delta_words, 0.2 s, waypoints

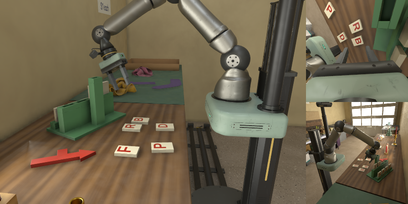R -130 211 927, 38 89 -23, -82 44 37, 55. Base. Camera 374, 0 30 96, 100 0 0

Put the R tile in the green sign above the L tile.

R right 20 down 20 near 20 tipaway 11 cw 17 tipleft 5 B500500500
